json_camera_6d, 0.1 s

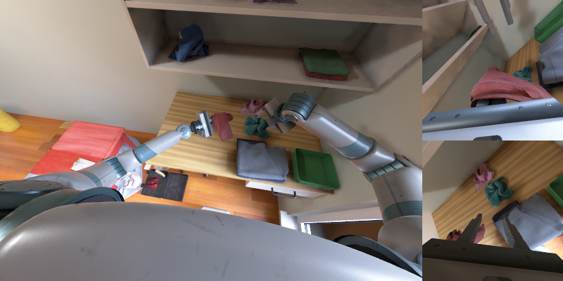R 260 -91 682, 0 3 100, 57 82 -3, 60. L 91 -133 769, 88 -35 32, 25 92 31, 5. Base. Head 10 58. Camera 1643, 0 -53 -85
{"right": {"position": [0.260, -0.091, 0.682], "rotation": [0.820, -0.572, 0.017, 0.572, 0.820, -0.027], "gripper": 0.060}, "left": {"position": [0.091, -0.133, 0.769], "rotation": [0.399, 0.191, -0.897, 0.253, 0.917, 0.308], "gripper": 0.005}, "base": [0.000, 0.000, 0.000], "head": [0.174, 1.013]}

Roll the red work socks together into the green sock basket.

{"right": {"position": [0.260, -0.091, 0.682], "rotation": [0.820, -0.572, 0.017, 0.572, 0.820, -0.026], "gripper": 0.060}, "left": {"position": [0.090, -0.135, 0.773], "rotation": [0.410, 0.209, -0.888, 0.240, 0.914, 0.326], "gripper": 0.006}, "base": [0.000, 0.000, 0.000], "head": [0.174, 1.013]}
